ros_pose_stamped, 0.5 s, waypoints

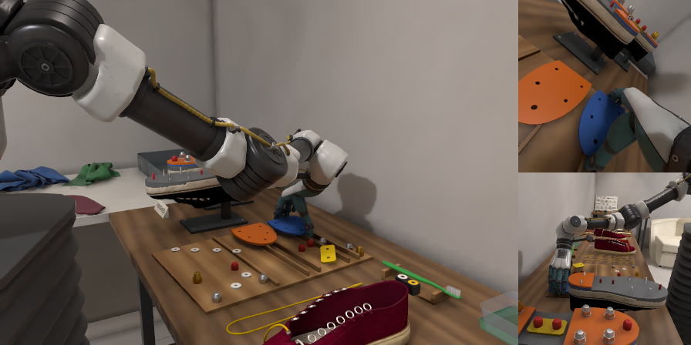R 497 -559 21, 3 2 -100, 90 44 4, 96, tips 15 -21 118, 21 115 120, 4 114 121, -12 114 119, -29 105 102. Base. Camera -530 -368 418, 97 -10 -24, -10 -99 -1
pose: {position: {x: 0.4967, y: -0.5587, z: 0.0211}, orientation: {x: 0.527, y: 0.849, z: 0.016, w: 0.010}}
gripper: {position: 0.0960}
thumb: {thumb_x: 0.0155, thumb_y: -0.0215, thumb_z: 0.1177}
index: {index_x: 0.0206, index_y: 0.1147, index_z: 0.1198}
middle: {middle_x: 0.0044, middle_y: 0.1142, middle_z: 0.1214}
ring: {ring_x: -0.0125, ring_y: 0.1136, ring_z: 0.1189}
little: {little_x: -0.0285, little_y: 0.1053, little_z: 0.1015}
base: {forward: 0.0000, left: 0.0000, turn_left: 0.000}

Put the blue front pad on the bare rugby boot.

pose: {position: {x: 0.4961, y: -0.5568, z: 0.0499}, orientation: {x: 0.539, y: 0.842, z: 0.012, w: 0.006}}
thumb: {thumb_x: 0.0144, thumb_y: -0.0181, thumb_z: 0.1189}
index: {index_x: 0.0213, index_y: 0.1072, index_z: 0.1230}
middle: {middle_x: 0.0035, middle_y: 0.1108, middle_z: 0.1225}
ring: {ring_x: -0.0126, ring_y: 0.1097, ring_z: 0.1198}
little: {little_x: -0.0285, little_y: 0.1048, little_z: 0.1019}
base: {forward: -0.0001, left: -0.0001, turn_left: 0.000}
